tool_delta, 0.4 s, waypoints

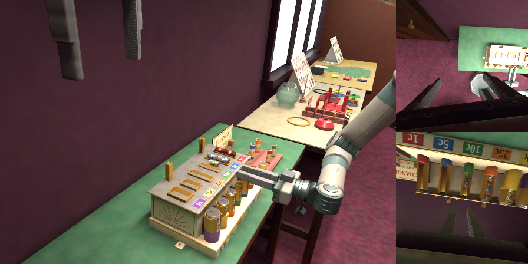R 165 514 806, -86 1 51, -51 0 -86, 29. L -123 88 415, 0 100 0, 34 0 94, 128. Base. Camera 673, 2 43 90, 100 -4 0

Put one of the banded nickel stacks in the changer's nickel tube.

R481500500500499466500 L500500500 B500500500
